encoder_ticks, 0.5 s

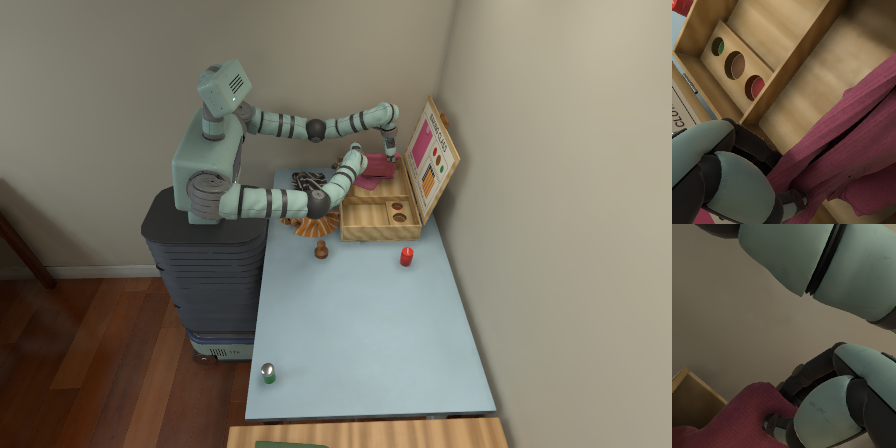R joints 90 13 -71 63 122 -25 -35, 539 244 147, 9 54 -84, 12 83 55, 3, tips 12 34 102, 18 48 104, 4 51 104. L joints 78 25 -8 53 75 -126 -29, 682 248 147, 17 55 -81, -18 83 53, 4, tips 14 -33 103, 18 -49 104, 4 -50 105. Torso joints 187. Base. Camera 416 -1069 1042, 3 72 -70, 100 -2 2
3070,2197,1245,2767,3435,1762,1646,3,12,34,102,18,48,104,4,51,104,2932,2331,1955,2647,2903,611,1720,4,14,-33,103,18,-49,104,4,-50,105,187,0,0,2048

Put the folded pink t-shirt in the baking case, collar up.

3062,2249,1211,2807,3432,1706,1682,0,14,44,98,17,40,101,4,47,103,2902,2297,1957,2657,2897,679,1704,0,14,-44,99,17,-41,101,4,-46,103,187,0,0,2048
